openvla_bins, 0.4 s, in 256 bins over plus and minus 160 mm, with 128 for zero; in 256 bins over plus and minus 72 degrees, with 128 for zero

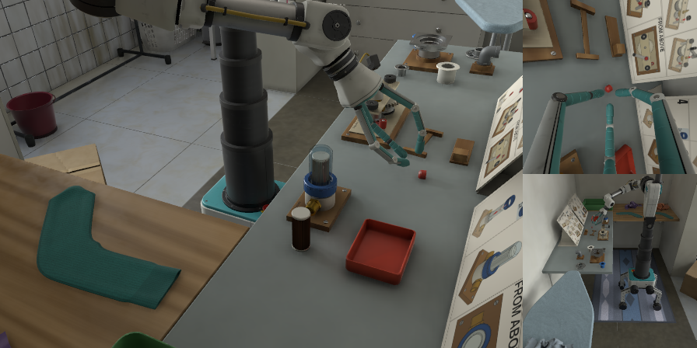R 279 -37 928, 63 73 27, 25 14 -96, 26, tips 0 -19 200, 17 9 199, -17 10 199. Base. Camera 1377, -5 -83 -56

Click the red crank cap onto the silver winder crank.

129 131 131 128 140 117 38 128 128 128 128 128 128 128 128 128 128 128 128
